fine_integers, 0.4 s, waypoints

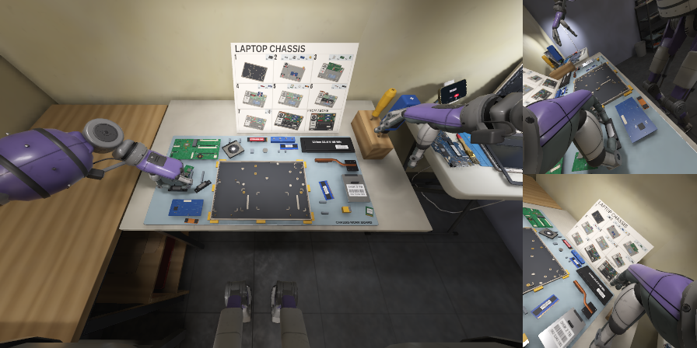R 430 -334 205, 0 0 -100, 94 33 0, 96, tips 15 -12 123, 21 106 124, 4 106 125, -13 107 122. L 386 263 47, -13 1 -99, 0 100 1, 20, tips 17 -22 106, 17 -71 108, 6 -44 64, -10 -42 57. Base. Head 0 60. Camera 150 0 544, 50 0 -87, 0 -100 0
42963,-33417,20530,-18114,-25613,-22,9600,1496,-1212,12304,2111,10571,12422,395,10637,12530,-1255,10676,12160,38574,26292,4679,-64,-30158,-98,1986,1674,-2233,10645,1690,-7054,10793,622,-4385,6387,-1050,-4220,5664,0,0,0,-7,10475

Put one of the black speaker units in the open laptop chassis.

42972,-33415,20524,-18114,-25614,-22,9600,1492,-1200,12307,2112,10562,12425,393,10631,12533,-1256,10666,12164,33928,17187,4746,172,-30016,-146,518,1671,-2798,10437,1797,-6340,10554,621,-4435,6300,-1013,-4188,5681,-9,4,1,-21,10467
